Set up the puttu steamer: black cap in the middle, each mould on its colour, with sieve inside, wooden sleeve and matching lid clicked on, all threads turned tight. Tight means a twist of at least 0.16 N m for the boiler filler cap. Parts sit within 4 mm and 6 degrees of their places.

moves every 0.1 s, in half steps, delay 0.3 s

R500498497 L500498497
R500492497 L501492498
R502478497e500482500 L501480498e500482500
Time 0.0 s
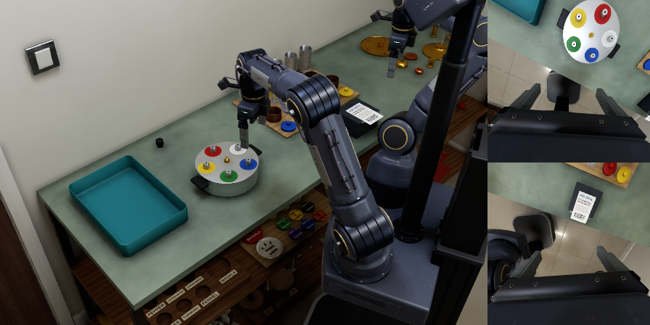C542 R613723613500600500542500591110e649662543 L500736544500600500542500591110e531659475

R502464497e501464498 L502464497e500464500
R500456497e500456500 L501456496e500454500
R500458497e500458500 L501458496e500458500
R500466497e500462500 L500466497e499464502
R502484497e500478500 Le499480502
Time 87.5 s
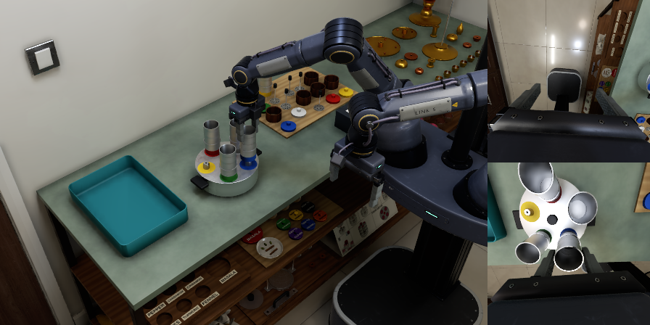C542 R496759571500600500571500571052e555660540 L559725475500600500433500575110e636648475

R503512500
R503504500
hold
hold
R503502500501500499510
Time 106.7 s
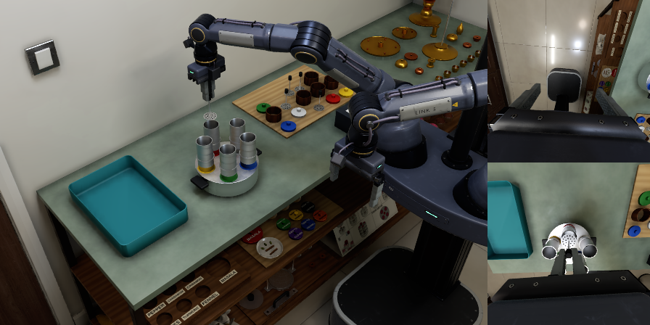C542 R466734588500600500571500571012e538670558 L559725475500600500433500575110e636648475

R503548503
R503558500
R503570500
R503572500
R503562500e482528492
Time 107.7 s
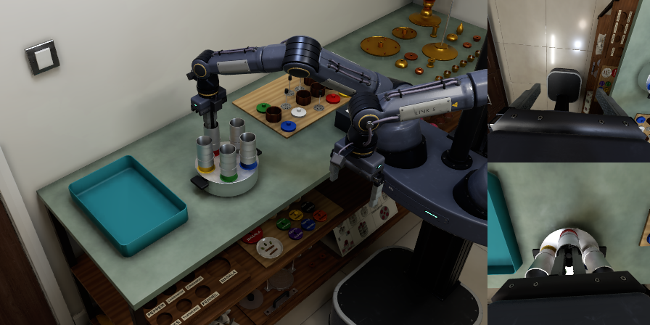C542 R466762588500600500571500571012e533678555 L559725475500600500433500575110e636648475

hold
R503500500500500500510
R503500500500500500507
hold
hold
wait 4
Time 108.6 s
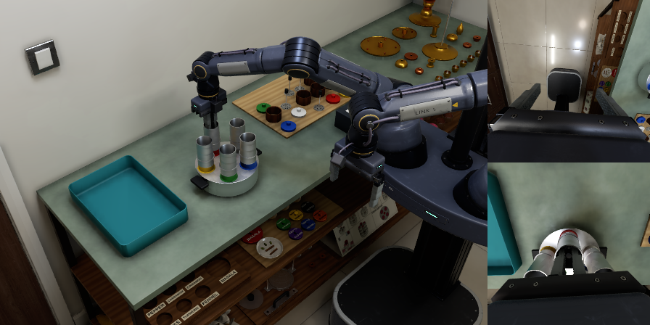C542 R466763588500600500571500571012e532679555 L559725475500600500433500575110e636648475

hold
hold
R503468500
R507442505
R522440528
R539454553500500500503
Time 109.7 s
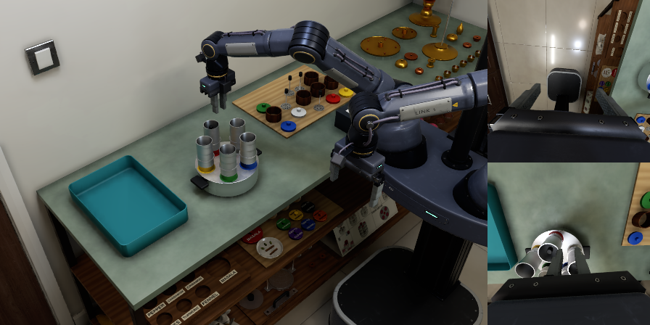C542 R474753601500600500571500571022e537671560 L559725475500600500433500575110e636648475

R560518586500500500503
R560518586
R558518584
R561518587
R558518584e494514545
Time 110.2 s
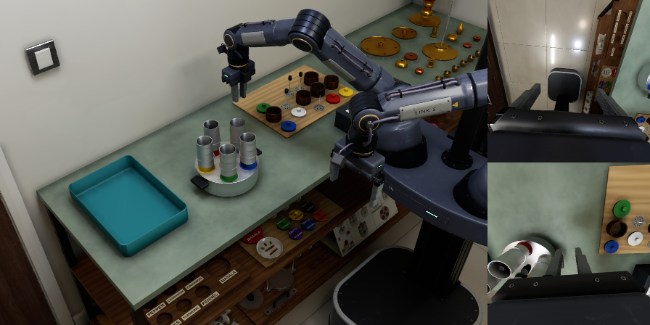C542 R490758624500600500571500571025e538668570 L559725475500600500433500575110e636648475

R561518585e493520546
R560518583500500500504
R560518586
R558518584500500500505
R557518583
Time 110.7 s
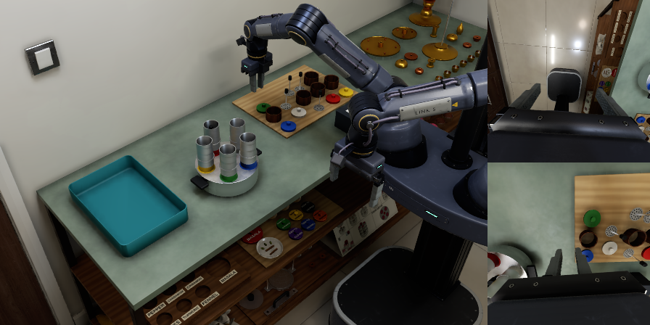C542 R506764648500600500571500571025e538670584 L559725475500600500433500575110e636648475

R561518585
R563518586
R558518584501500501503e506542561
R560518586
R557518583
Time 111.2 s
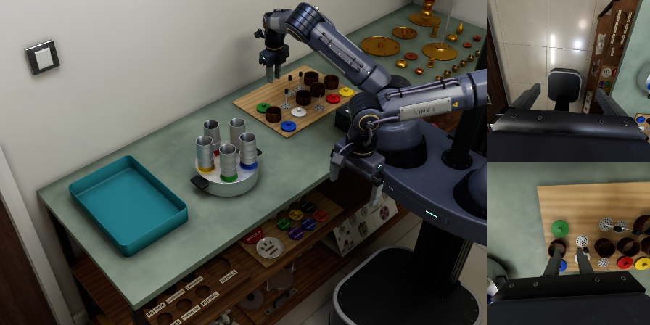C542 R521770671500600499571500571030e539677601 L559725475500600500433500575110e636648475

R551514573
R540512555
R525506531
hold
hold
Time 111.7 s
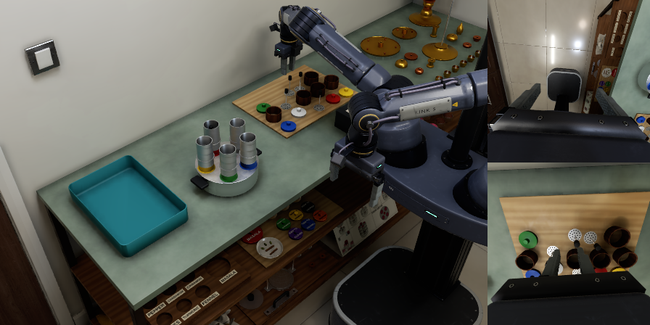C542 R536775693500600500571500571033e543689618 L559725475500600500433500575110e636648475

hold
R501518499
R501538499
R503542497
R504534499
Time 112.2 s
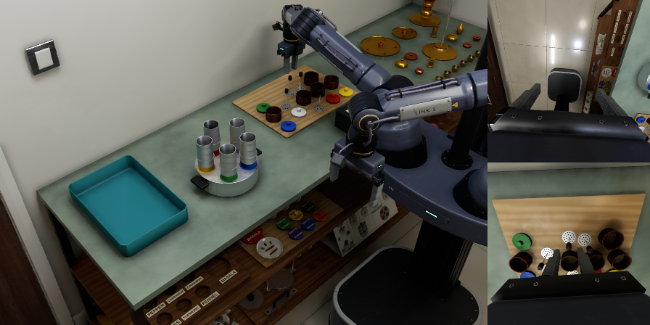C542 R537775695500600500571500571033e544691622 L559725475500600500433500575110e636648475

R503518500
hold
hold
hold
R503498500500500500467
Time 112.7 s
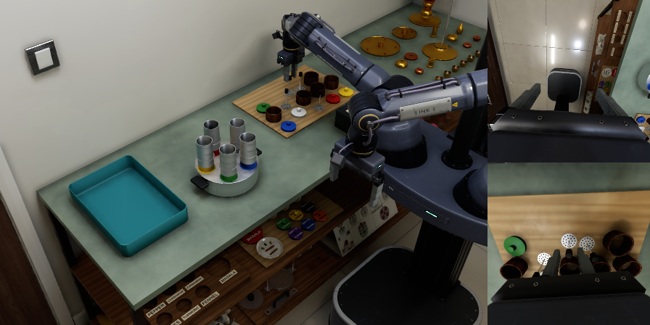C542 R537784695500600500571500571033e543695623 L559725475500600500433500575110e636648475

hold
hold
hold
hold
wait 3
R503482497
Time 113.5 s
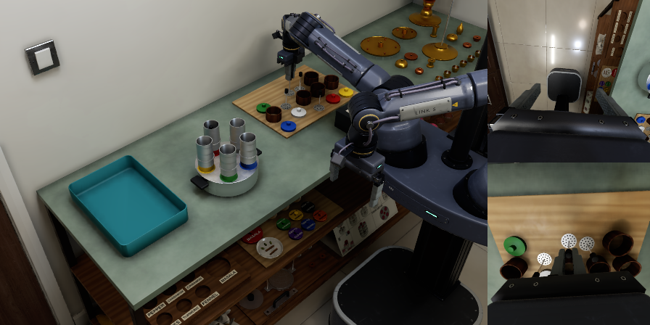C542 R537784695500600500571500571012e543695623 L559725475500600500433500575110e636648475

R503454497
R503424500e504470486
R501404499
R496396493
R491402478
R480418453
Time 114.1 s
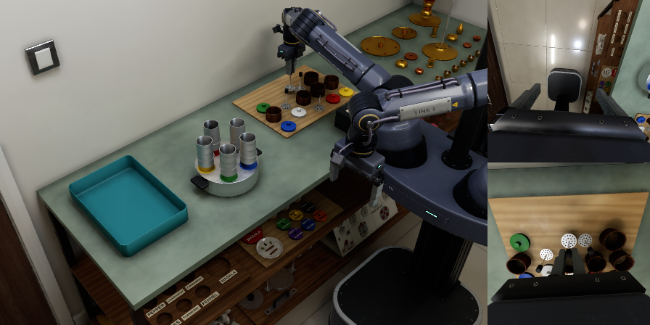C542 R538775695500600500571500571012e544691621 L559725475500600500433500575110e636648475

R468450427
R459470408
R457478402e493452423
R457478402
R455480404
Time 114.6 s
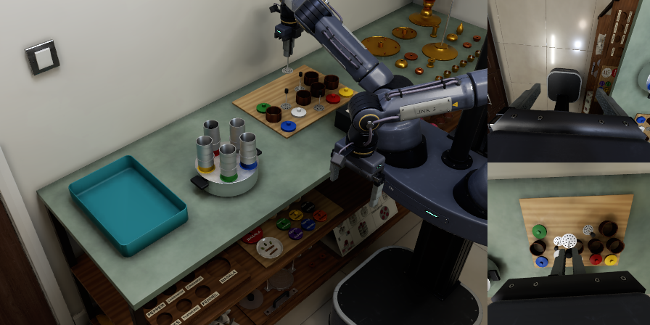C542 R533753686499600500571500571012e546675610 L559725475500600500433500575110e636648475

R456478405
R458480407
R458480404e518470442
R455478401
R454478402
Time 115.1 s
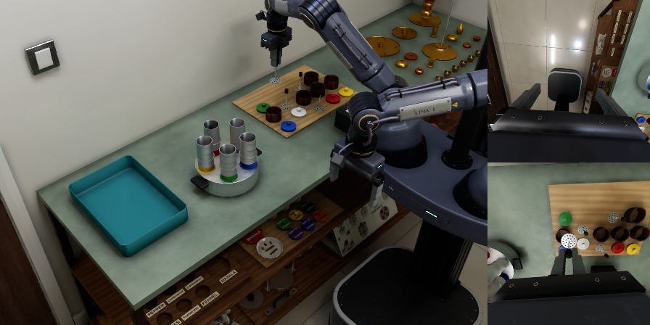C542 R520747659500600500571500571012e548662591 L559725475500600500433500575110e635648475

R455478404
R459480405
R457480402500500500500e509490452
R457478402e503496449
R456478405
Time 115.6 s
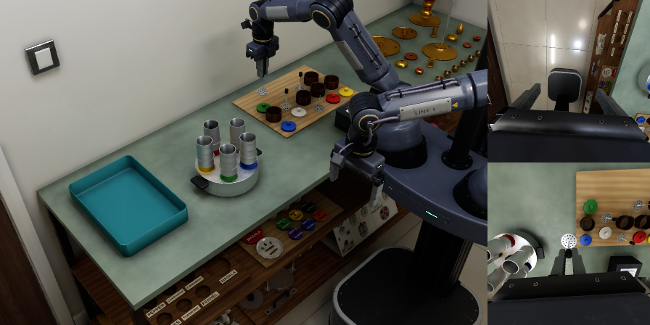C542 R507742633500600500571500571012e553655576 L559725475500600500433500575110e636648475

R458480407
R456480405
R460480412
R468482424
R479488449
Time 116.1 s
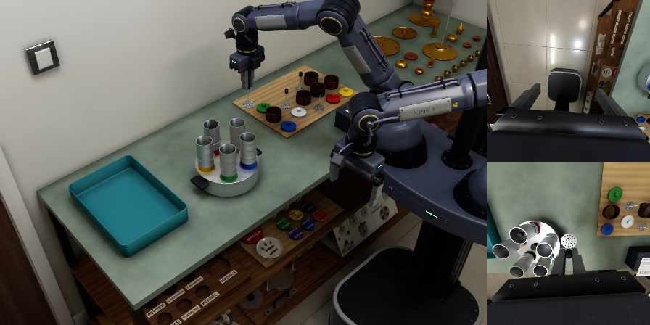C542 R495737607500600501571500570012e556653564 L559725475500600500433500575110e635648475

R493494477
hold
R503498500
hold
R503510500
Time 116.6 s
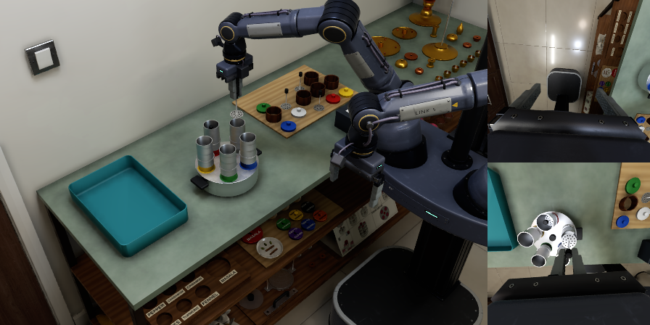C542 R487734590500600501571500571012e555654557 L559725475500600500433500575110e636648475

R504532499
R504546499e482516489
R503546500e479518489
R504554502
R504566502
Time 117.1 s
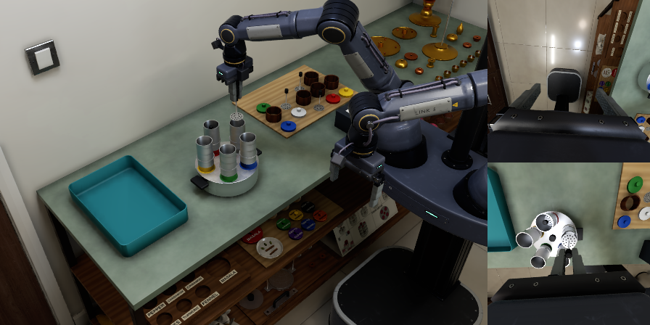C542 R487737590500600500571500571012e554655557 L559725475500600500433500575110e636648475

R503572500
R503566500
R503552500
R504534499
R504516499
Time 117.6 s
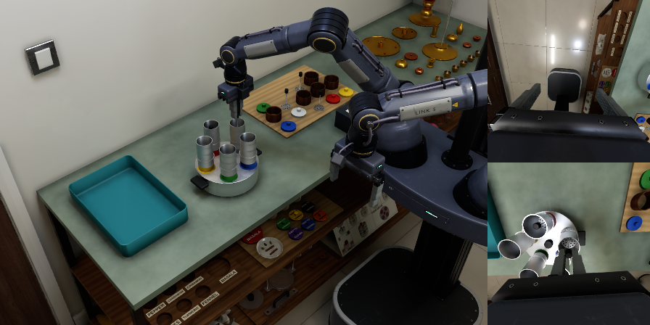C542 R487755590500600500571500571012e548661555 L559725475500600500433500575110e636648475

R503504500
R503500500
hold
hold
R503500500500500500510
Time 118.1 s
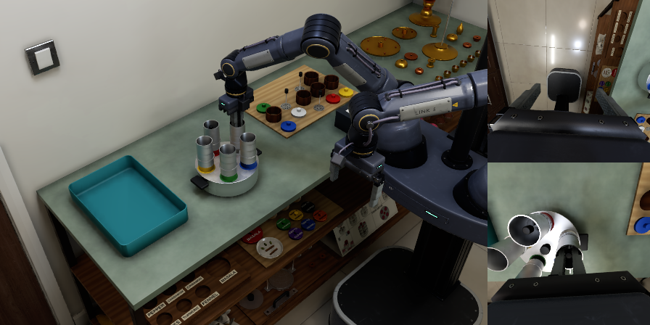C542 R487763590500600500571500571012e544664555 L559725475500600500433500575110e636648475

R503500500500500500507
hold
hold
hold
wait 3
R503468500
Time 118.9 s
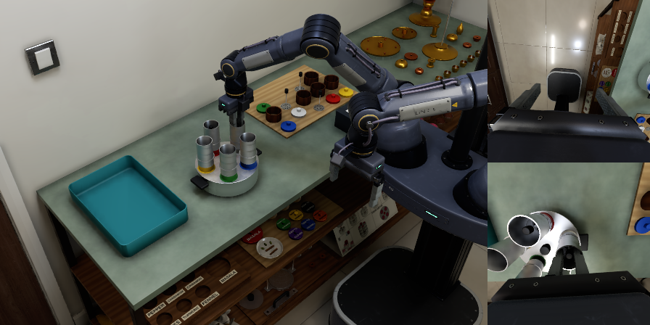C542 R487764590500600500571500571019e544664555 L559725475500600500433500575110e636648475

R504442504e520480498
R518440527
R535456555500500500503
R545482578
R550506587
R551518588
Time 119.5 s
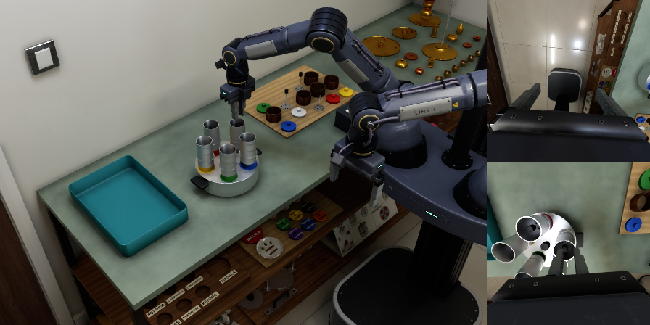C542 R489754594500600500571500571019e548660556 L559725474500600500433500575110e636648475

R552518590
R553518587e490508540
R552518590500500500503
R551518588
R552518590
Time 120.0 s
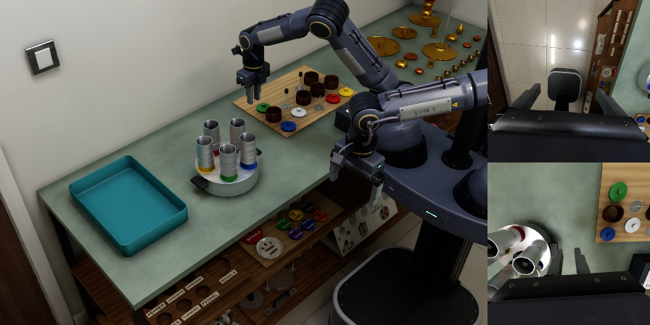C542 R502756618500600500571500571022e549657568 L559725475500600500433500575110e636648475

R551518588
R551518588
R550518587
R551518588501500501504e483534553
R552518590
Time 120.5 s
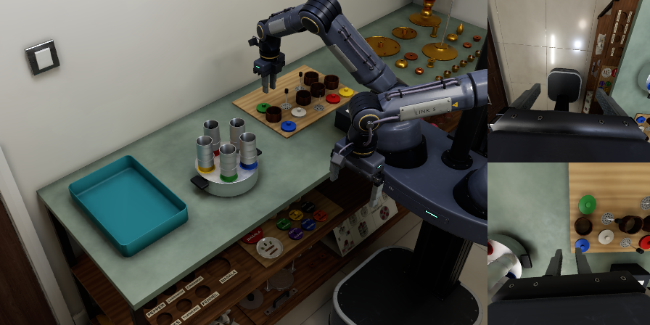C542 R516762643500600499571500571025e546661582 L559725475500600500433500575110e636648475

R552518590501500499505
R552518590
R553518587
R552518590
R551518588501500501503
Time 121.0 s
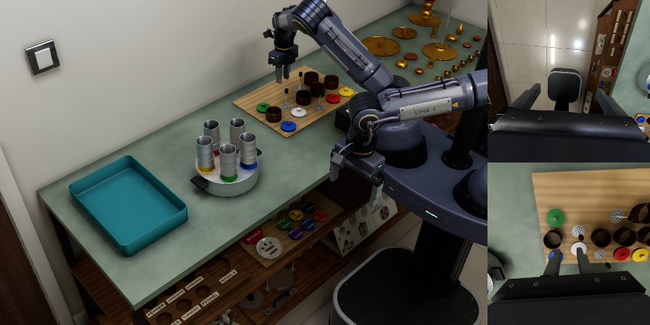C542 R529767667501600500571500571030e543670598 L559725475500600500433500575110e636648475

R552520590
R550518587e517558570
R544514574
R533512556
R519506531
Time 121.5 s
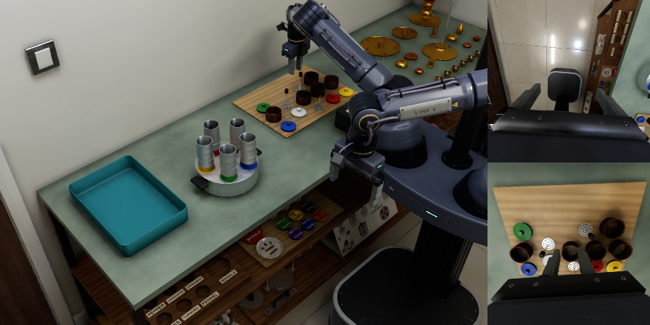C542 R543773692500600500571500571033e545683617 L559725475500600500433500575110e636648475

hold
hold
hold
R503518500
R503538500
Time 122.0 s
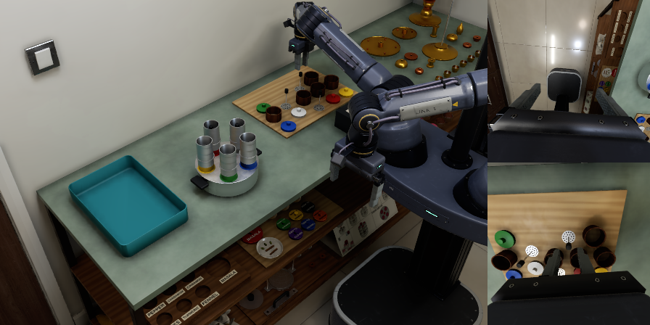C542 R548775702500600500571500571033e549692627 L559725475500600500433500575110e636648475

R503542500
R503532500
R503518500
hold
hold
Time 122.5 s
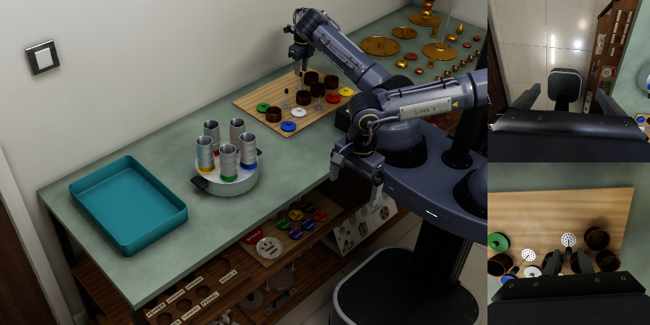C542 R548783702500600500571500571033e549695629 L559725475500600500433500575110e635648475

hold
R501498499500500500467
hold
hold
hold
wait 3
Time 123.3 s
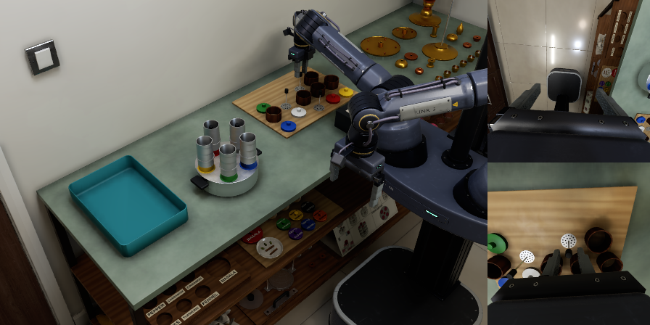C542 R548784702500600500571500571033e548696629 L559725475500600500433500575110e636648475

hold
R503482500
R503454500
R499428493
R491410481
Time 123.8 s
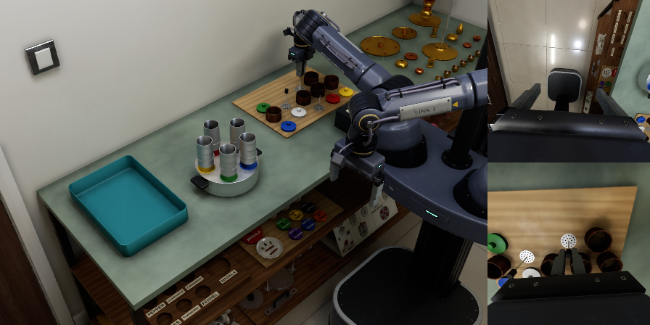C542 R548784702500600500571500571012e548696629 L559725475500600500433500575110e636648475

R477416462e491448457
R462436435e480448441
R450458419
R446466414
R446470412
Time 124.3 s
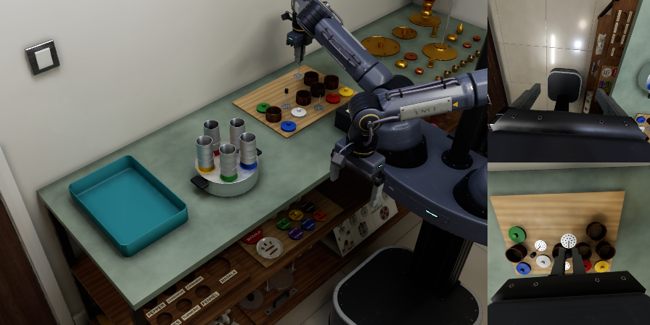C542 R545765696500600501571499571012e548685622 L559725475500600500433500575110e636648475

R447470413
R447472413
R445472413e504464438
R445472413e505470439
R446472414e508472445
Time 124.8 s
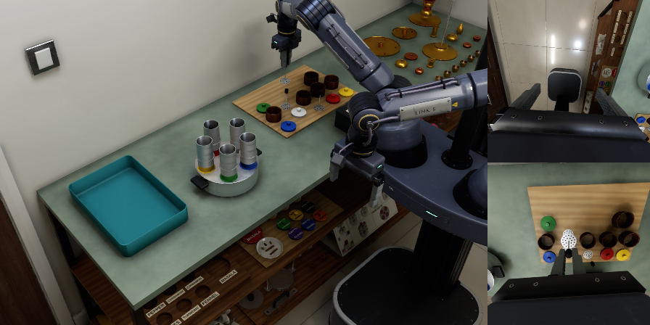C542 R529756672500600501571499571012e546670603 L559725475500600500433500575110e635648475

R447472413
R446472412
R447474413
R446472412
R447472413
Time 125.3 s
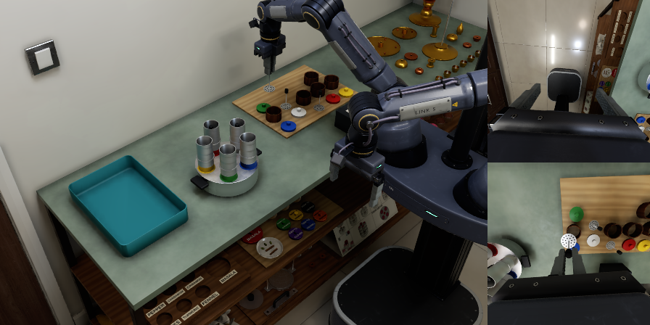C542 R514749648500600501571499571012e548660586 L559725475500600500433500575110e636648475

R447472413499500501500e501496456
R447474413
R445474413
R445474413
R446478412
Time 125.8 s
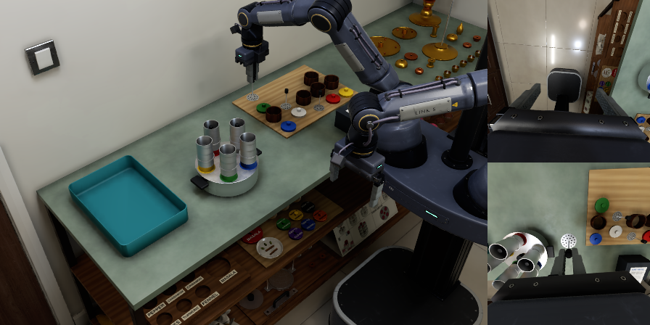C542 R498742624500600500571500571012e551656574 L559725475500600500433500575110e636648475

R447484413
R446488409
R443490409
R445490413e473532460
R445490410
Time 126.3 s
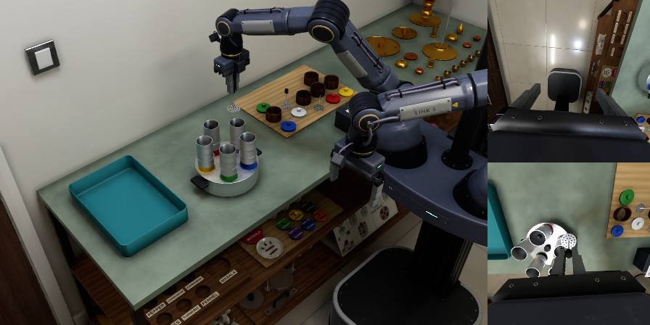C542 R482736600500600500571500571012e550658564 L559725475500600500433500575110e636648475

R446490409
R451492418
R459492432
R473494454
R490496480
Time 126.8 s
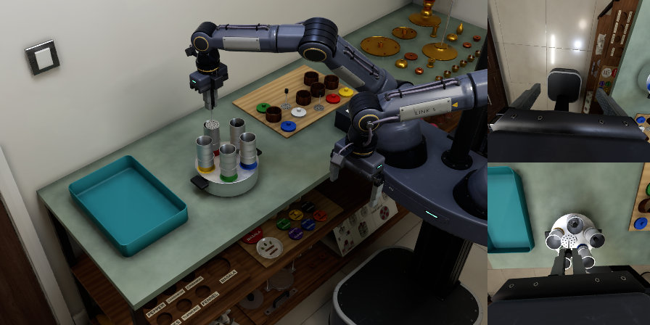C542 R467734575500600500571500571012e542666554 L559725475500600500433500575110e636648475

hold
hold
hold
R503520500
R503544500
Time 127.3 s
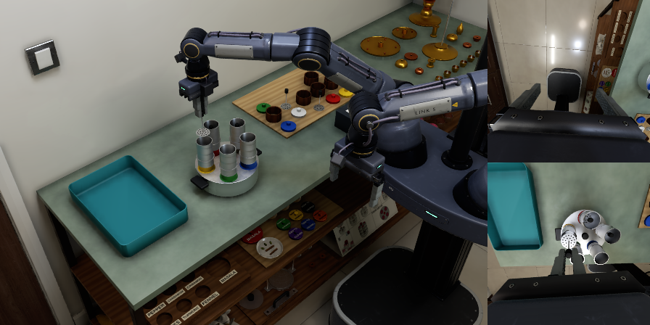C542 R461734568500600500571500571012e538671552 L559725475500600500433500575110e636648475

R503550500
R504548502
R506560500e488522484
R504572499
R501570499
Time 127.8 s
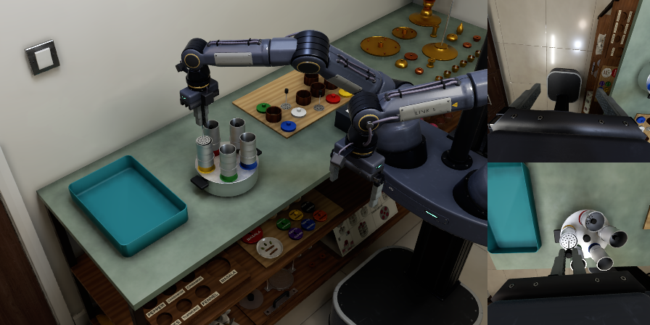C542 R461743568500600500571500571012e538673551 L559725475500600500433500575110e636648475

R501558501
R504544502
R503526500
R503510500
hold
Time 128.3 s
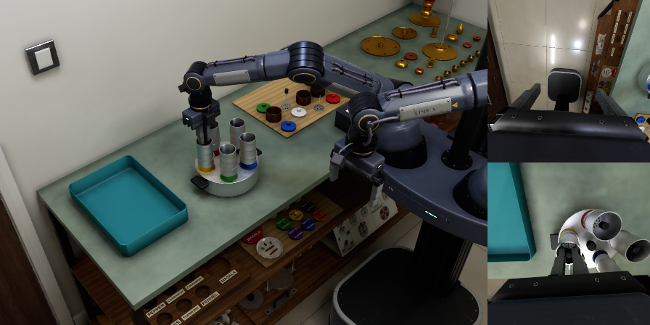C542 R461761568500600500571500571012e534679548 L559725475500600500433500575110e636648475

hold
R504500499
hold
R504500499500500500510
R503500500500500500506
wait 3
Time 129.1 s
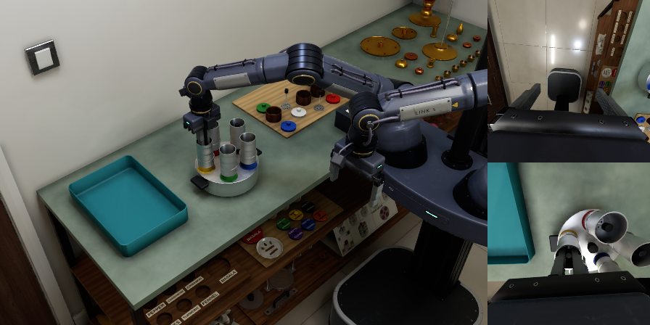C542 R461763568500600500571500571012e534680548 L559725475500600500433500575110e636648475

hold
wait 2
R503468500
R507442505500500500503
R522436525
R538446552500502500504
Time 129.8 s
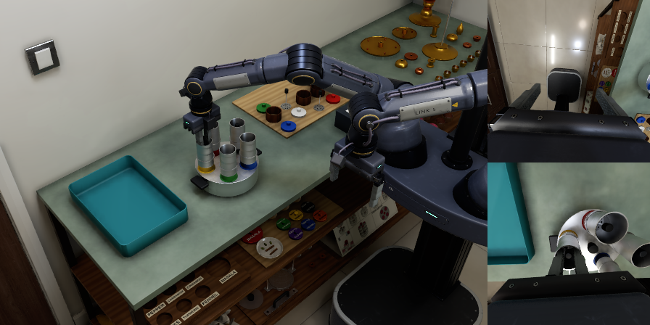C542 R461764568500600500571500571018e534680548 L559725475500600500433500575110e636648475

R549472571
R559496582500500500506e520468522
R561508585
R561508585
R561508587
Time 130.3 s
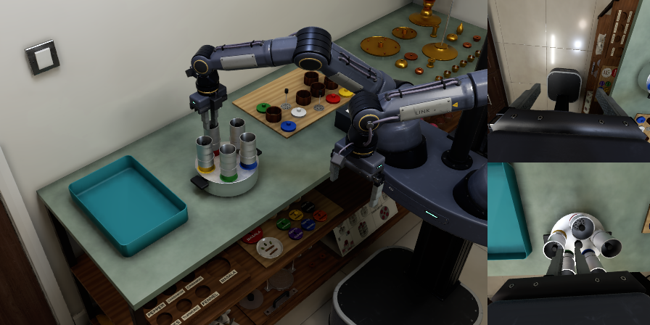C542 R468751578500600500571500570022e539670553 L559725475500600500433500575110e636648475

R561510587500500500503
R563512586
R560514583
R560518583e499498535
R560522583
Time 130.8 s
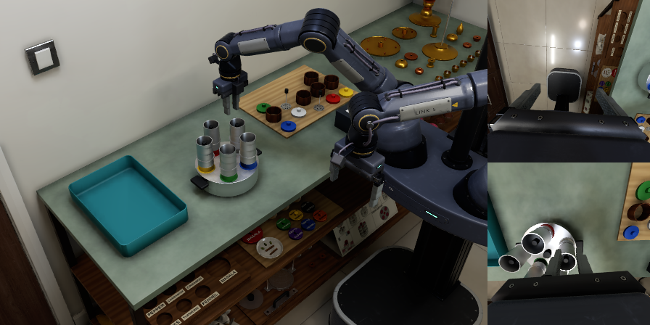C542 R484754601500600500571501570027e544663562 L559725475500600500433500575110e636648475

R559524582
R560524583501500499503
R560524583
R557524583500500500504
R557524583
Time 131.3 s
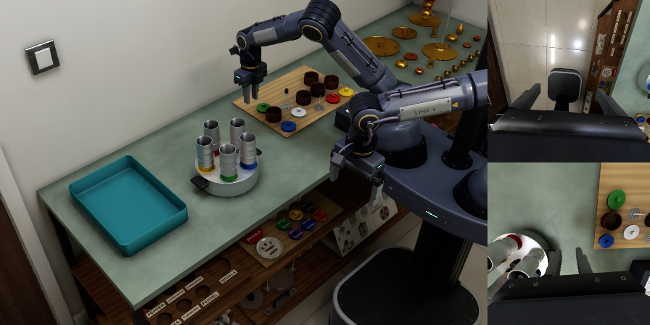C542 R500760624500600499571501570027e545661574 L559725475500600500433500575110e636648475

R560524583e487524549
R559524582e487528549
R560524583e491530556
R559524582e495532558
R559524582501500501503e496536559
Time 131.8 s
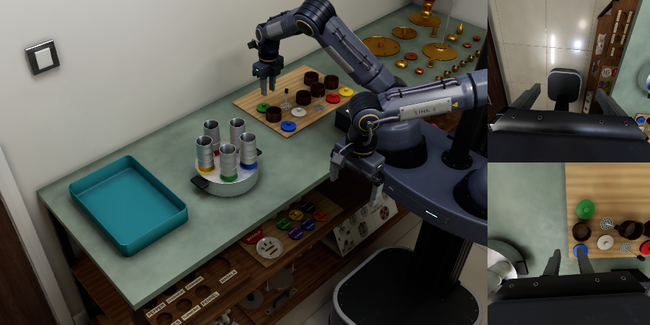C542 R515767647500600500571500571031e543666587 L559725475500600500433500575110e636648475

R549520571
R539514553
R522508528
hold
hold
